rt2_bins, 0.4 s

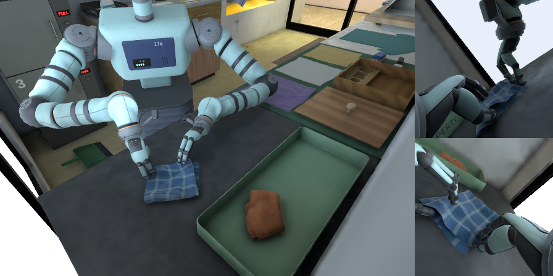R 580 -42 794, 3 17 -98, 100 3 3, 1, tips 13 31 105, 18 43 106, 4 46 105. L 568 58 811, 53 -45 -72, -68 28 -67, 29, tips 13 -18 104, 18 -60 105, 3 -60 105. Base. Camera 1064 33 1310, -75 15 -65, 21 98 -1

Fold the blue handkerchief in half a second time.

0 128 128 128 128 128 128 255 128 128 128 128 128 128 128 128 128 134 126 128 128 128 128 163 128 128 128 128 128 128 128 128 128 128 128 128
